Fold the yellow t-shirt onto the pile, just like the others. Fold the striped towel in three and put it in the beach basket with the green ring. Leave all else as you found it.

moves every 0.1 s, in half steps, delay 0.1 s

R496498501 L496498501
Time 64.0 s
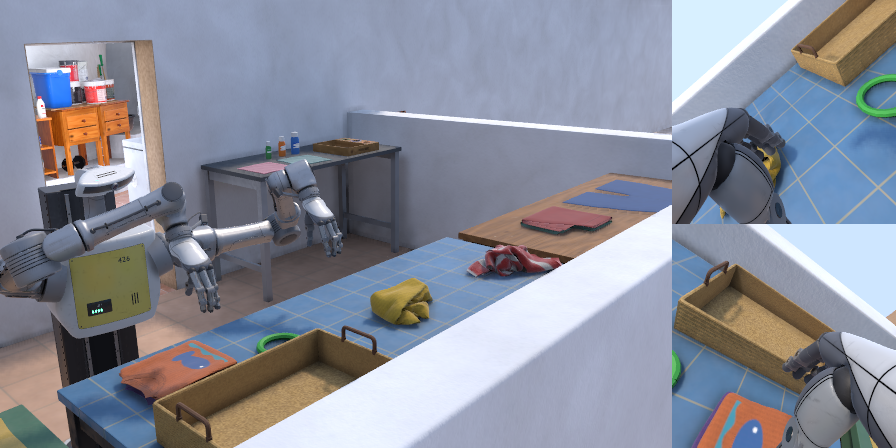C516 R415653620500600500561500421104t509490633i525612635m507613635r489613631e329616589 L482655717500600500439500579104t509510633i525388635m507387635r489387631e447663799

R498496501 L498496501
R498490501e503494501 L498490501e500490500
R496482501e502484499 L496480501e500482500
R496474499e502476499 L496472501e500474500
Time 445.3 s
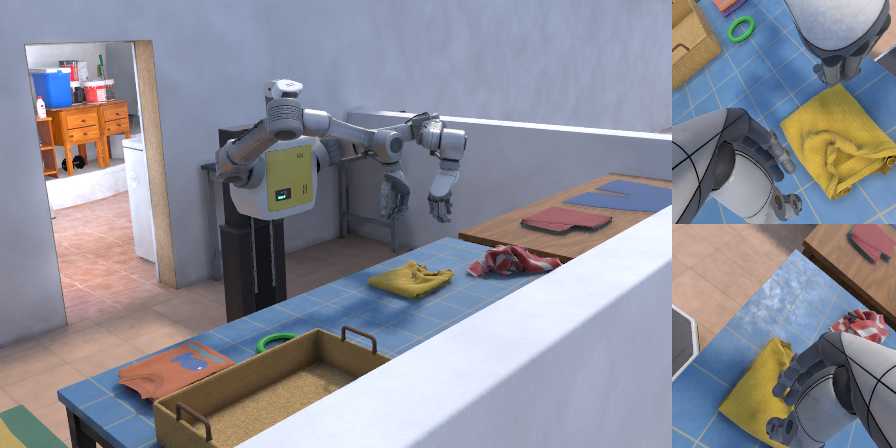C516 R536642759471591470563542565022t516532634i525570635m506570635r489570632e459560724 L581642756529591531563458565022t515469634i525431635m507430635r489430631e576586841

L496498501
L496498501
hold
hold
R485518518503500497500 L487530506489492506500t499503500i500496500m500497500r500497500
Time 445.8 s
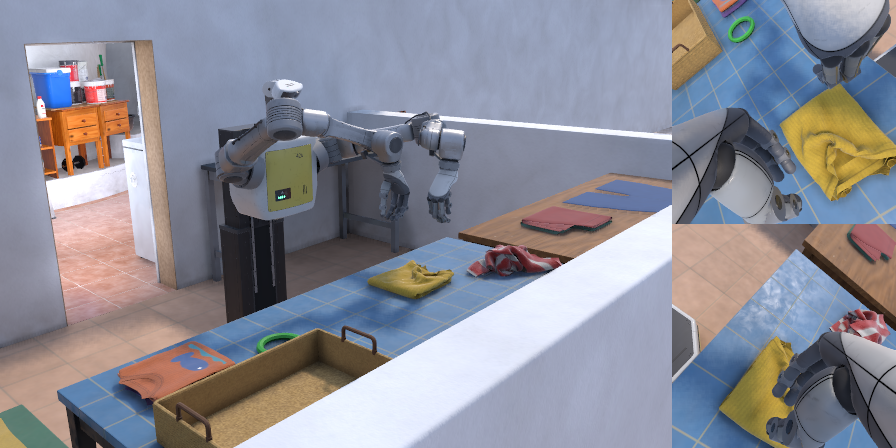C516 R536642759471591470563542565022t516532634i525570635m506570635r489570632e459560723 L581642756529591531563458565022t515469634i525431635m507430635r489430631e576586841

R475536533506500494500 L477562512479482513500t499505500i500495500m500495500r500495500
R471544541508500491500 L474578517476478516500
R471546541510500491500 L474578517474476517500e523548564
R471546539510500491500 L471578516474476517500
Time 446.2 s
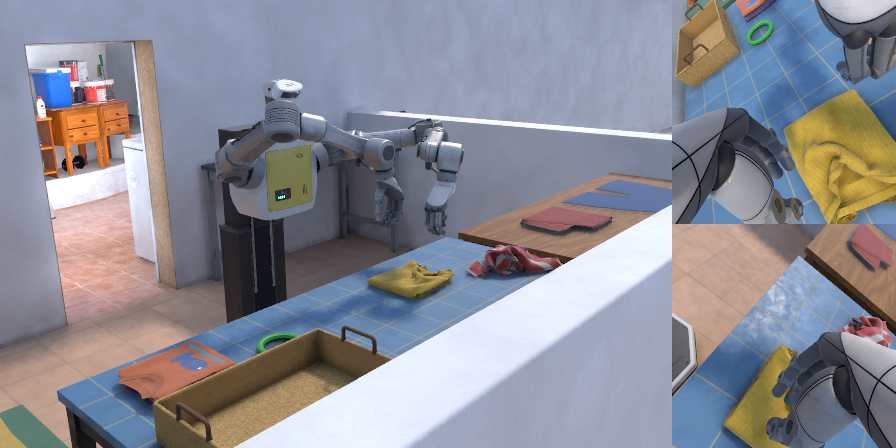C516 R531650766475593473565537567022t516532634i525570635m506570635r489570632e458561722 L577655758518596521557473577031t515473634i525426635m507426635r489425631e580593850

R470544537510500492500e499514492 L471578514474478517500
R471546539510502492500 L471578516474478517500
R472542536508500491500 L473574515476478516500
R480526523504500494500 L480546511485486511500
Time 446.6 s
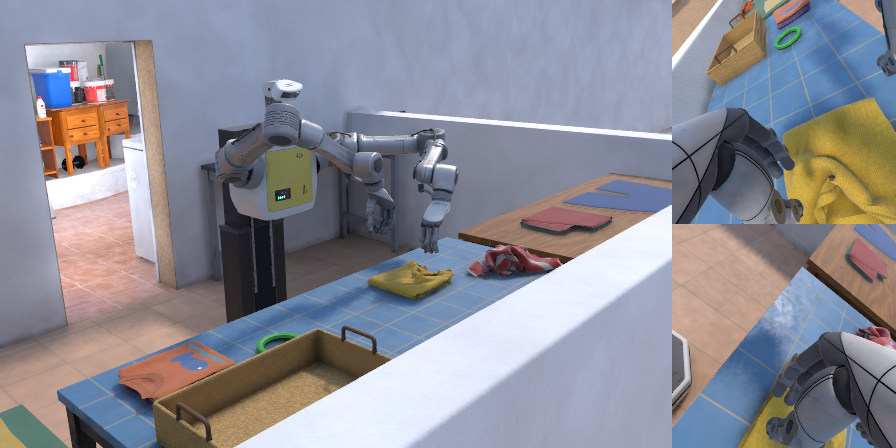C516 R526660775480596480567528569022t516532634i525570635m506570635r489570632e457563720 L571672760504600505545494589032t515473634i525426635m507425635r489425631e583603864

hold
hold
hold
hold
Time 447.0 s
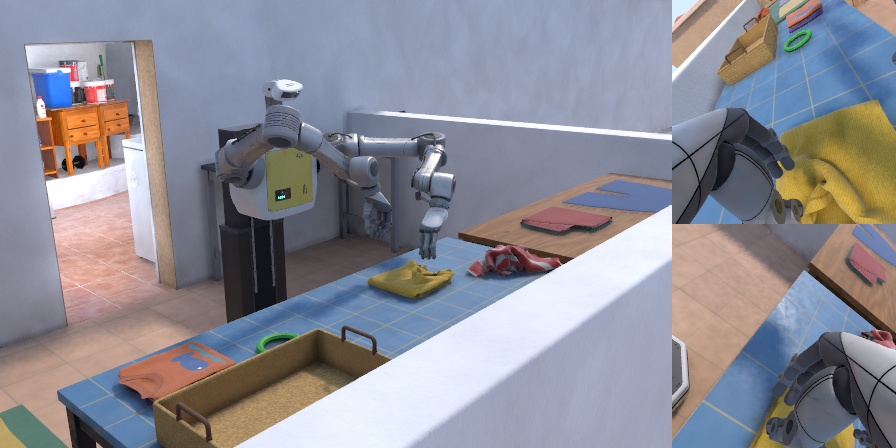C516 R525663776482597481568526569022t516532634i525570635m506570635r489570632e457565719 L569676760500600500541500591032t515473634i525426635m507425635r489425631e584608868

hold
R499498503 L499500503
R499500503
L498498501
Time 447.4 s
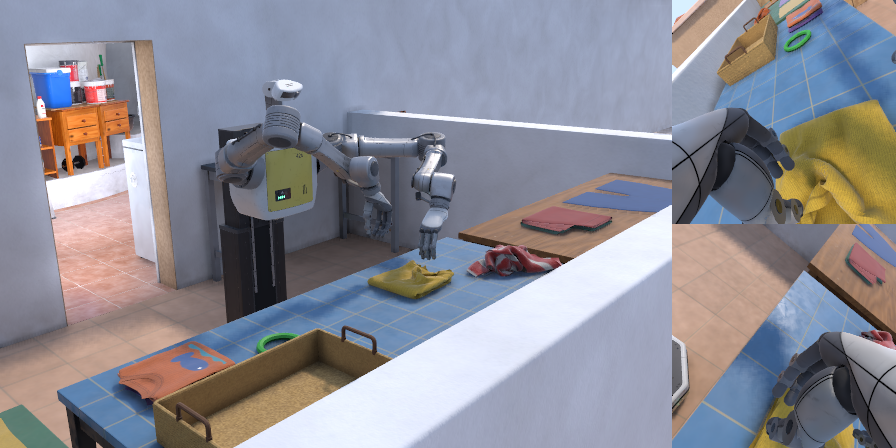C516 R525662777482597481568526569022t516532634i525570635m506570635r489570632e457565719 L569676761500600500541500591032t515473634i525426635m507425635r489425631e584608868

hold
hold
L488508502
L480518504
L477524506
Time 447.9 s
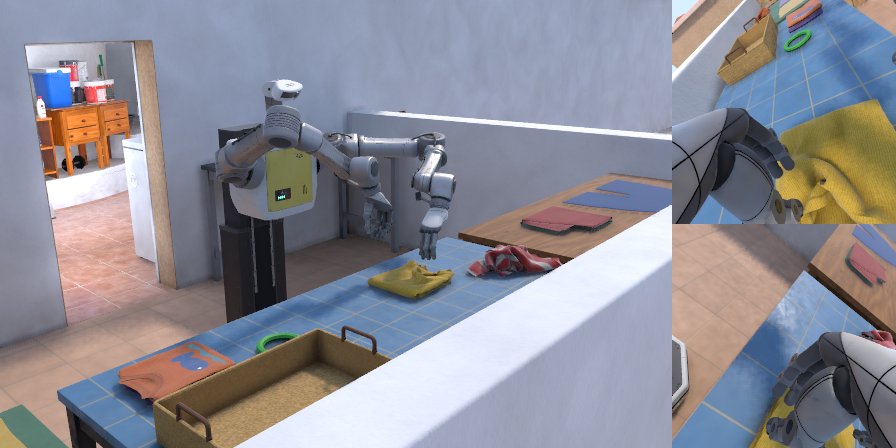C516 R525663777482597481568526569022t516532634i525570635m506570635r489570632e458565719 L569676761500600500541500591032t515473634i525426635m507425635r489425631e584608869

L477522506
L476522504497498499500
L476524504
L485528505500500500500
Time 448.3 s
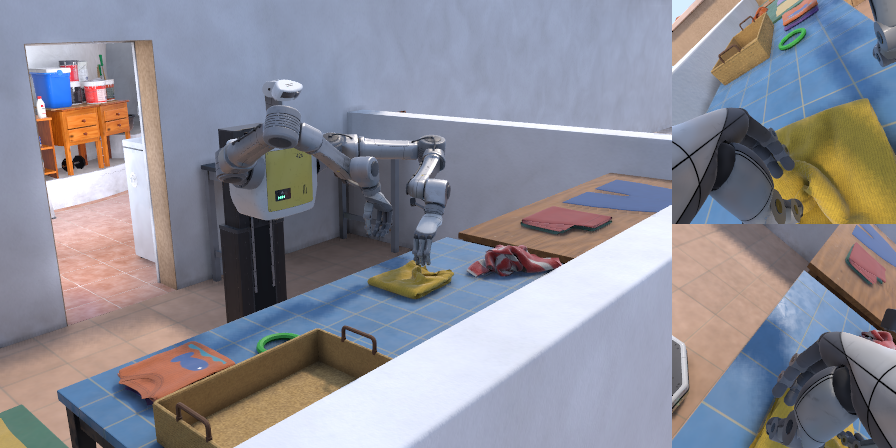C516 R525663777482597481568526569022t516532634i525570635m506570635r489570632e458565719 L564682762500600500541500591032t515473634i525426635m507425635r489425631e584611869

L492530502
L497532499
L497530499e498514488
L498518501
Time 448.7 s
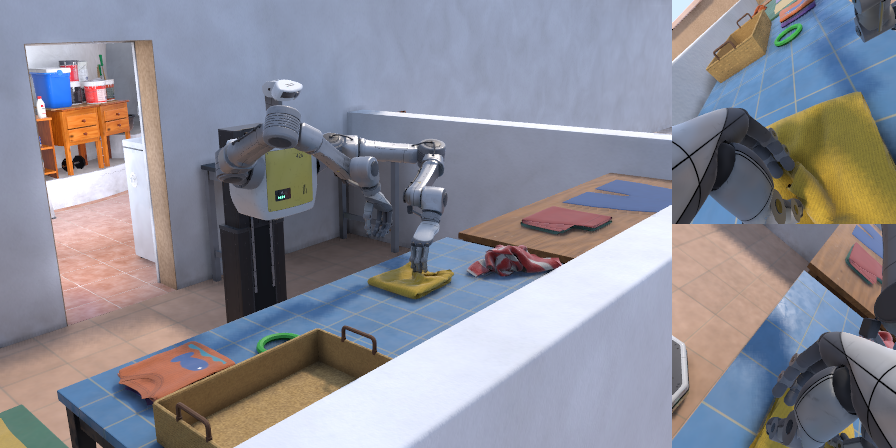C516 R525663777482597481568526569022t516532634i525570635m506570635r489570632e458565719 L563689762500600500541500591032t515473634i525426635m507425635r489425631e584616869

hold
hold
hold
hold
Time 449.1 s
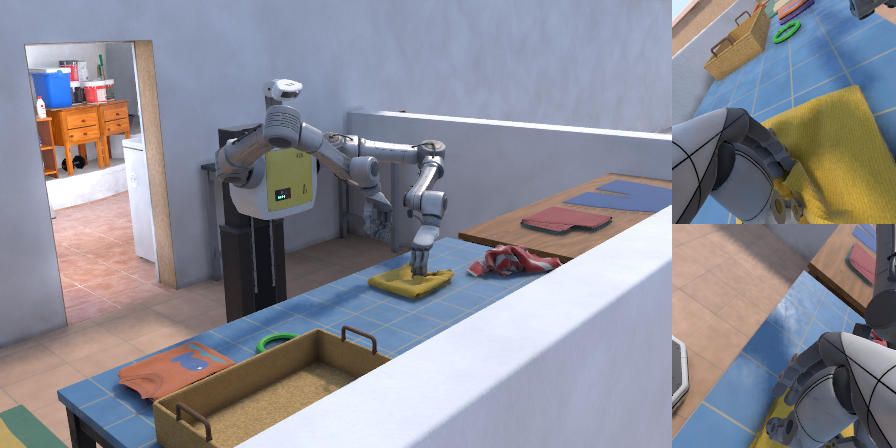C516 R525663777482597481568526569022t516532634i525570635m506570635r489570632e458565719 L563692762500600500541500591032t515473634i525426635m507425635r489425631e584616868

hold
Lt500498500i500502500m500502500r500502500
Lt501494500i500505500m500505500r500505500
hold
Lt501495500i500505500m500505500r500505500
Lt501496500i500505500m500505500r500505500
Lt501496500i500505500m500505500r500505500
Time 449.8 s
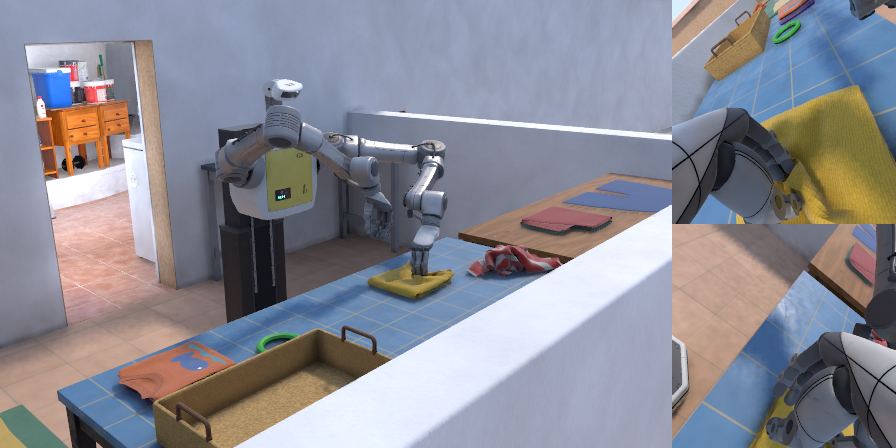C516 R525663777482597481568526569022t516532634i525570635m506570635r489570632e458565719 L563692762500600500541500591021t516468634i525431635m507430635r489430631e584616868

Lt501496500i500505500m500505500r500505500
Lt501496500i500505500m500505500r500505500
Lt501496500i500505500m500505500r500505500
Lt501496500i500505500m500505500r500505500
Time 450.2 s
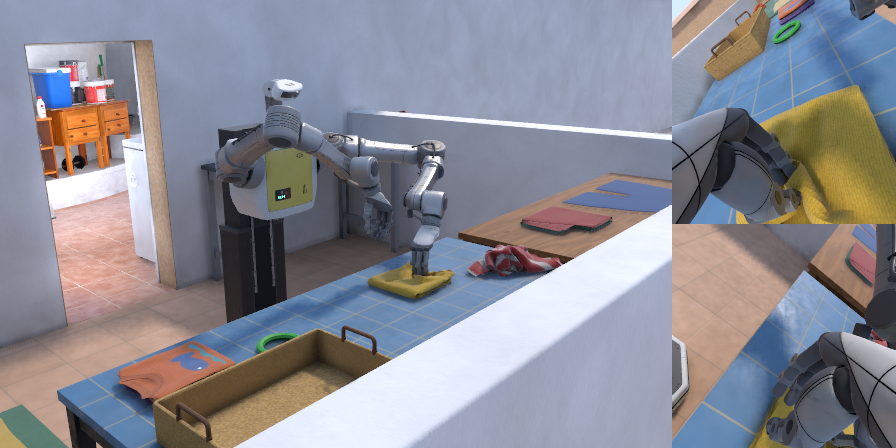C516 R525663777482597481568526569022t516532634i525570635m506570635r489570632e458565719 L563692762500600500541500591010t516463634i525437636m507437635r489436631e584616868

Lt501496500i500506500m500505500r500505500
Lt501496500i500506500m500505500r500505500
Lt501496500i500506499m500506500r500505500
Lt501495500i500507499m500506500r500506500
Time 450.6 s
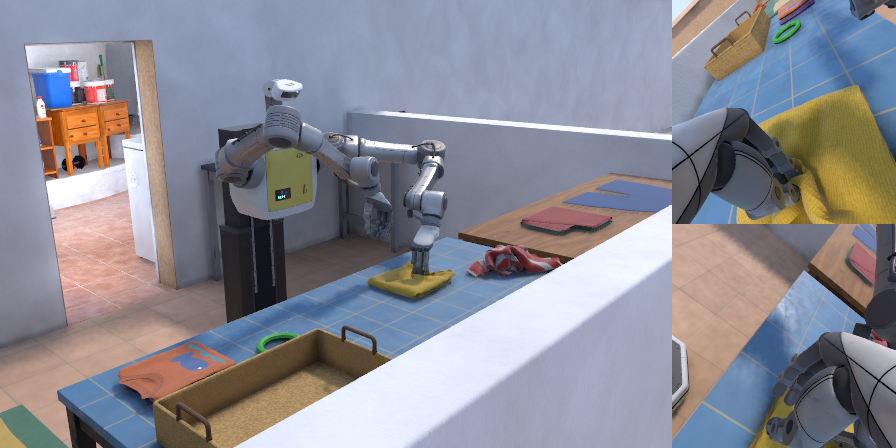C516 R525663777482597481568526569022t516532634i525570635m506570635r489570632e458565719 L563692762500600500541500591001t517459635i525443636m507442636r489442632e584616868

Lt501496500i499504499m500504499
Lt502483494i497511496m499506496
Lt504467486i494518492m499512494
Lt506458478i493524488m498514492
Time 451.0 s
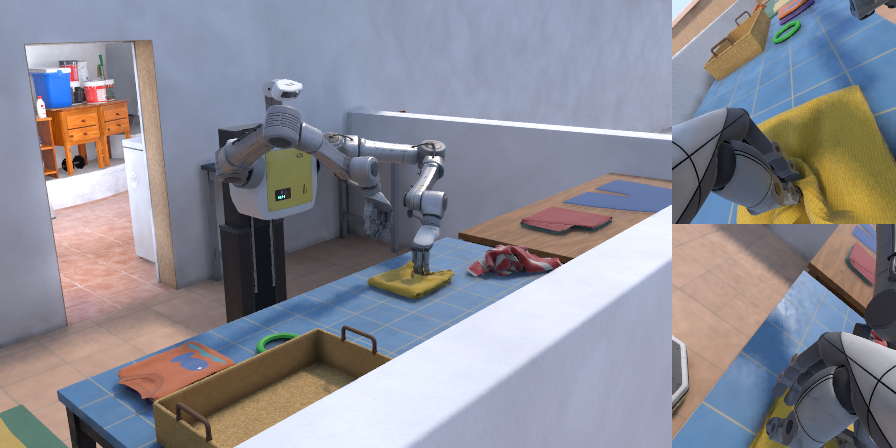C516 R525663777482597481568526569022t516532634i525570635m506570635r489570632e458565719 L563692762500600500541500591000t517459636i526445636m507445636r489448632e584616868

Lt505460479i492524488m499510495
Lt505462479
Lt505462480
Lt505464480
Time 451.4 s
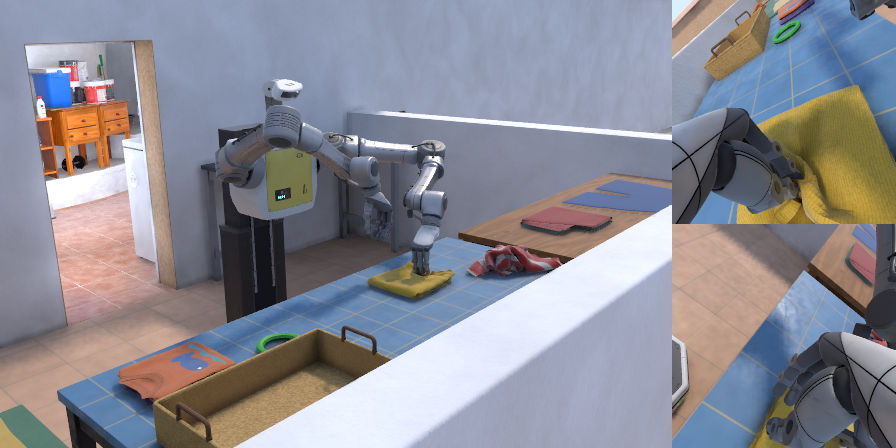C516 R525663777482597481568526569022t516532634i525570635m506570635r489570632e458565719 L563692762500600500541500591000t518454634i527443637m505454632r489449632e584616868

Lt504465481m501503498
Lt504466481i491528487
Lt504467482
Lt504467482
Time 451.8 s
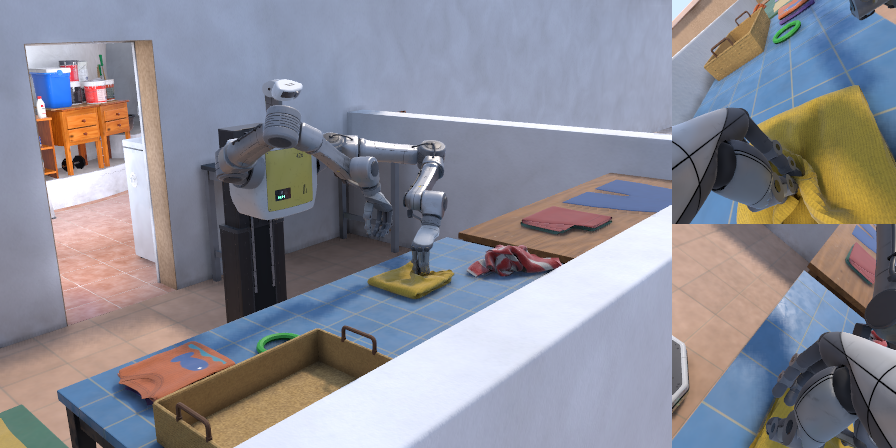C516 R525663777482597481568526569022t516532634i525570635m506570635r489570632e458565719 L563692762500600500541500591000t518451633i528441637m505457631r489449631e584616868

Lt504468482
Lt504469482
Lt504469482
Lt504469482
Lt504469482
Lt504469482
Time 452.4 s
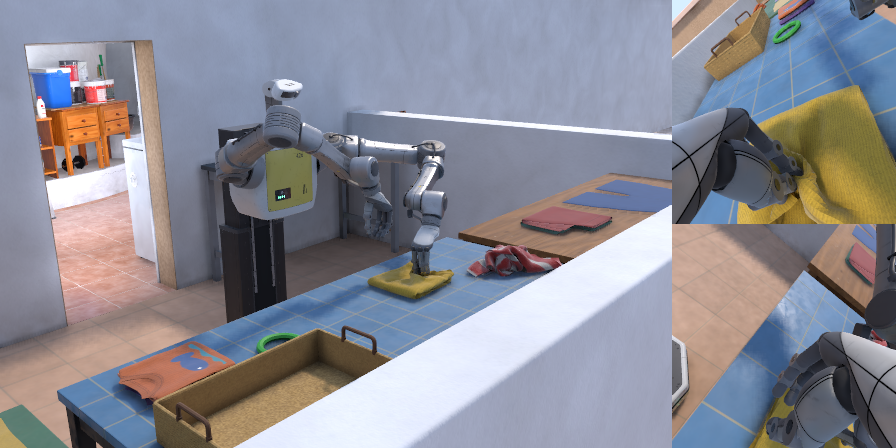C516 R525663777482597481568526569022t516532634i525570635m506570635r489570632e458565719 L563692762500600500541500591000t519449633i529441637m505457630r489449631e584616868

Lt504469482
Lt504469482
Lt504469482
L501494504498502501500t504469482
L509488510496506501500t504469482
R498498501 L517484513494508502500t504469482
L519482513493510504500t504469482
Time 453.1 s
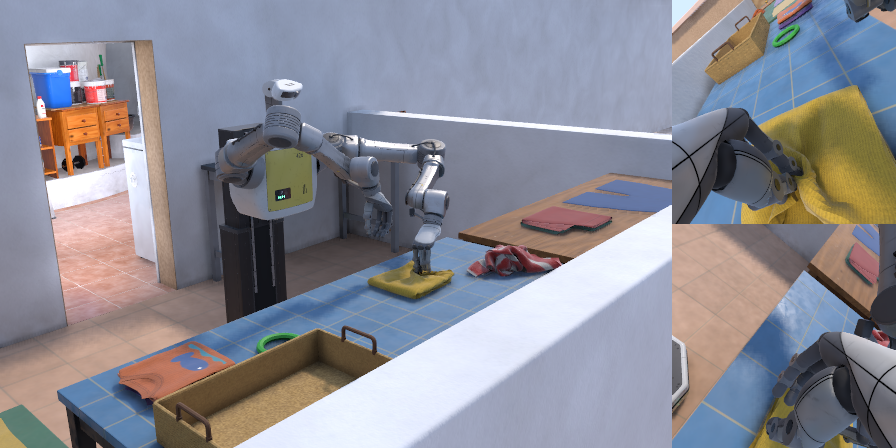C516 R525663777482597481568526569022t516532634i525570635m506570635r489570632e458565719 L565690763500600498543502590000t519449633i529441637m505457630r489449631e584615870

L519482513493510504500t504469482
L519480513493510504500t504469482
L514484510495508504500t504469482
Lt504469482
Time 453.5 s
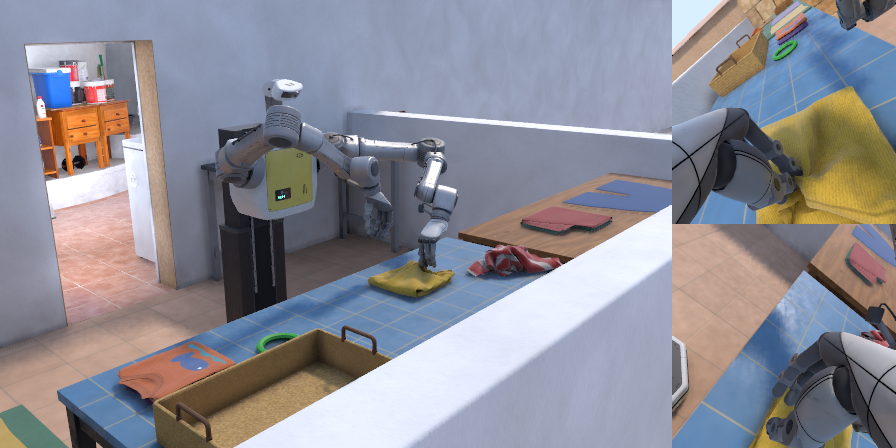C516 R525663777482597481568526569022t516532634i525570635m506570635r489570632e458565719 L569687766496600492550509586000t519449633i529441637m505457630r489449631e584614874

Lt504469482
Lt504469482
Lt504469482
Lt504469482
Lt504469482
L501504504495504504500t504469482
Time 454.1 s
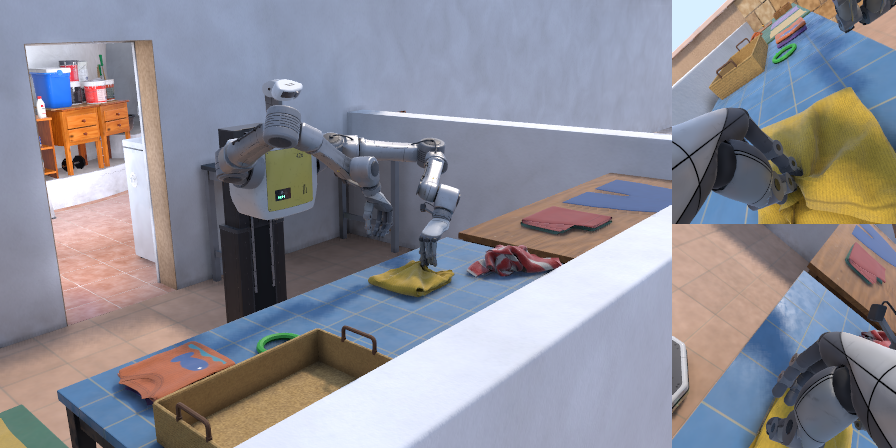C516 R525663777482597481568526569022t516532634i525570635m506570635r489570632e458565719 L569686766495600492550509586000t519449633i529441637m505457630r489449631e584615875

L508510506486508509500t504469482
L511514509481512512500t504469482
L511514509481512512500t504469482
L511514509481512512500t504469482
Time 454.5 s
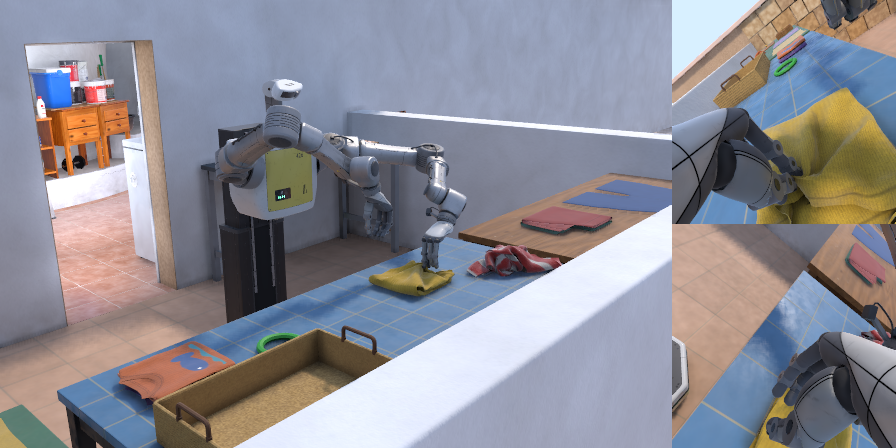C516 R525663777482597481568526569022t516532634i525570635m506570635r489570632e458565719 L571689767488598483555521581000t519449633i529441637m505457630r489449631e583620878

L511514507481512512500t504469482
L506510504488508508500t504469482
Lt504469482
Lt504469482
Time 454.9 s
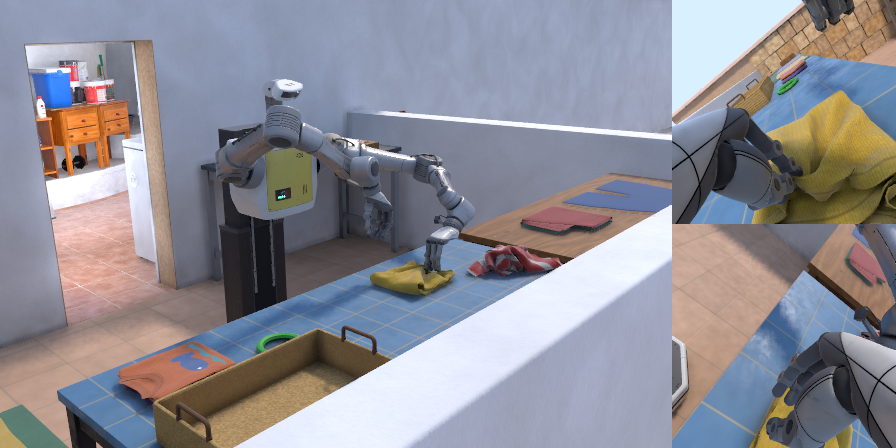C516 R525663777482597481568526569022t516532634i525570635m506570635r489570632e458565719 L573691768480594473558534574000t519449633i529441637m505457630r489449631e582630880

L496498499500500500500t504469482
Lt504469482
Lt504469482
Lt504469482
Lt503471483i490526488m501500500
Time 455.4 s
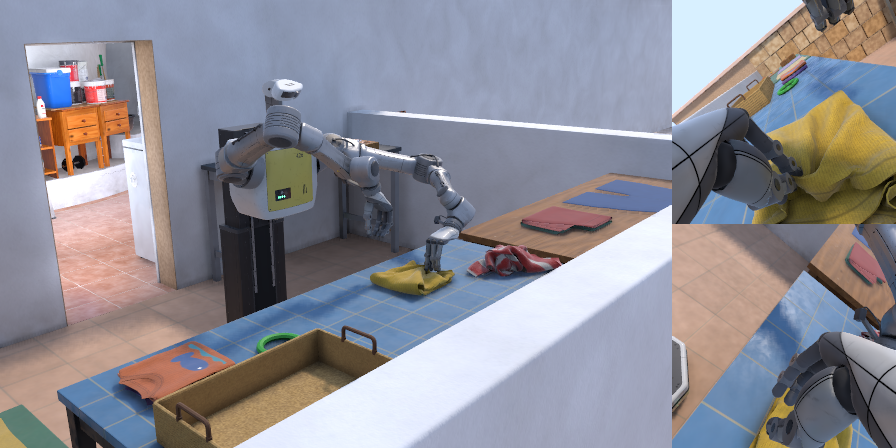C516 R525663777482597481568526569022t516532634i525570635m506570635r489570632e458565719 L573691768479594473558534574000t519449633i529441637m505457630r489449631e581630880

L498498501t501484491i493516493m501493502r500495500
Lt498506499i496501497m500482504r500486500
Lt497518502i497490500m501480504r500483500
Lt496521503i497489499m501485504r500488500
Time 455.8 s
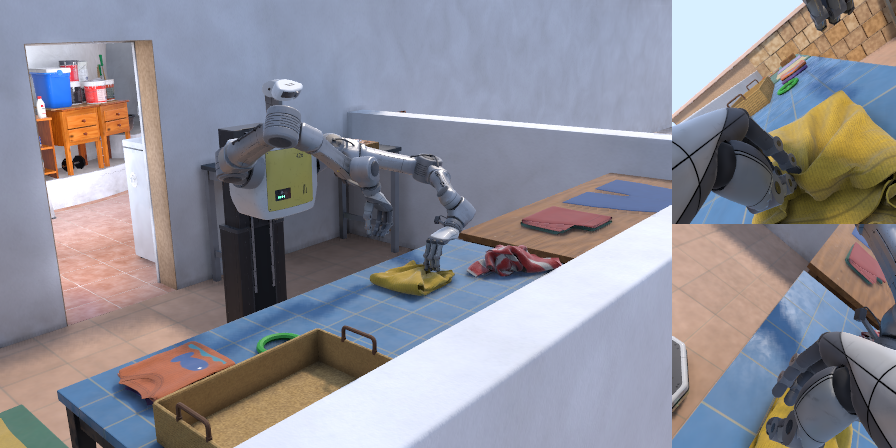C516 R525663777482597481568526569022t516532634i525570635m506570635r489570632e458565719 L573691768479594473558534574000t519450631i528438637m506449631r489440631e581631880

Lt497519503i497491499m501488503r500494500
Lt499506501i498498499m500493501
hold
Lt500497500i500502500
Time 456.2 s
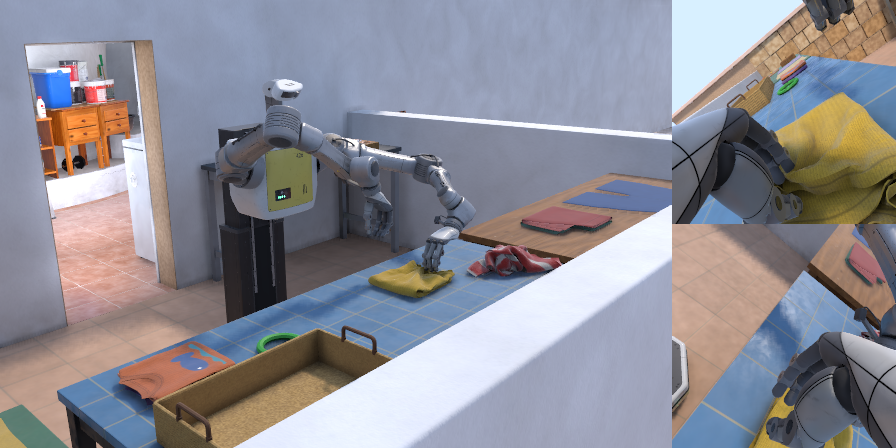C516 R525663777482597481568526569022t516532634i525570635m506570635r489570632e458565719 L573691768479594473558534574023t515470635i524430635m507432635r489431631e581631880

hold
L499496503
hold
hold
L498498501
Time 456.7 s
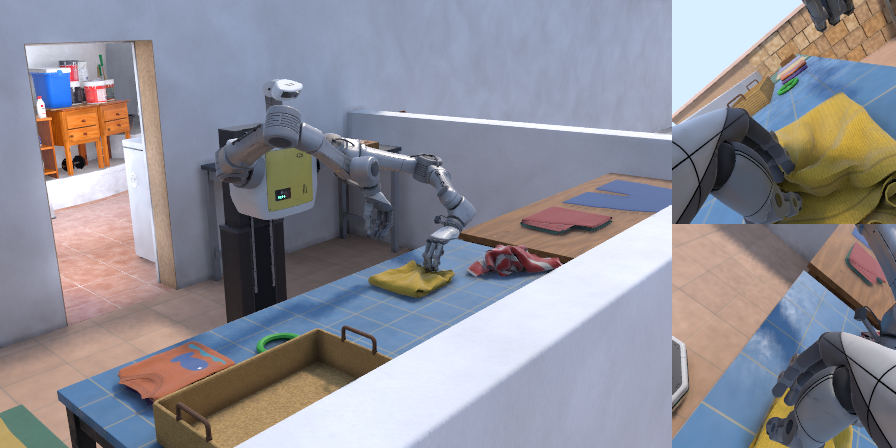C516 R525663777482597481568526569022t516532634i525570635m506570635r489570632e458565719 L574691768479594473558534574020t516467635i524431635m506431635r489431631e581630880

hold
L498498501
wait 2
R504500505502500499500 L504498507500502500500
R512502511503500497500 L512500511500506500500
R515504514505500496500 L517502513500506500500
